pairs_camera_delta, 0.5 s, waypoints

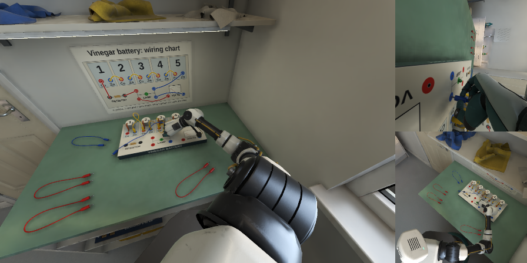R -182 1 797, -54 8 84, -70 50 -50, 1, tips 18 34 106, 18 56 108, 6 45 62, -10 43 56, -22 42 51. Base. Head -50 45. Camera 1483, 1 -70 -72

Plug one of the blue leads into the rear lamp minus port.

position x=+3 y=+12 z=+11 rotation rx=+0.0 ry=+0.2 rz=-0.2 grip=-1 thumb thumb_x=+3 thumb_y=+24 thumb_z=-15 index index_x=+5 index_y=-21 index_z=-17 middle middle_x=+0 middle_y=-1 middle_z=+1 ring ring_x=+0 ring_y=+0 ring_z=+0 little little_x=+0 little_y=+0 little_z=+0 | base forward=+0 left=+0 turn_left=+0.0
